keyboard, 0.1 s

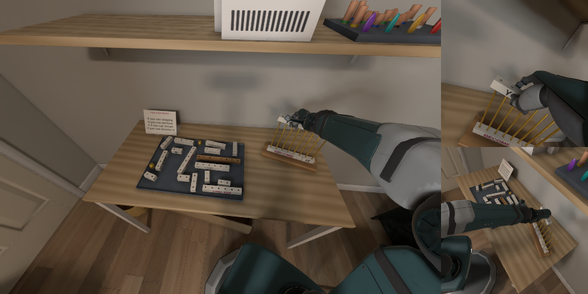R 317 437 510, -15 93 35, 49 -23 84, 0, tips 18 60 114, 22 93 126, 5 29 83. Base. Head 35 49. Camera 1437, 0 75 66, 100 0 0

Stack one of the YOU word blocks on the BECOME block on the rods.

> a1 f2
